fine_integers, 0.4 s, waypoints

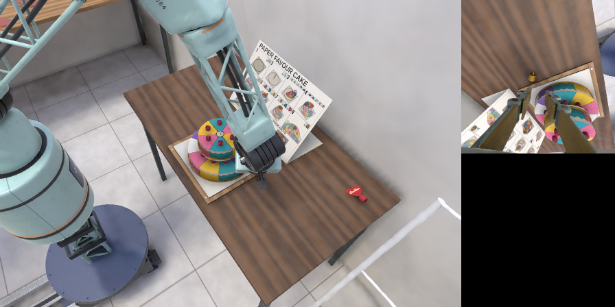R 648 -375 134, 28 34 -90, -82 57 -4, 39. Base. Camera 265 -797 971, 33 49 -80, 83 -56 0
64803,-37458,13366,-12639,23937,2460,3881,0,0,0

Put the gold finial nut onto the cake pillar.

65490,-40950,7001,-10126,24119,2846,3882,-15,-11,1
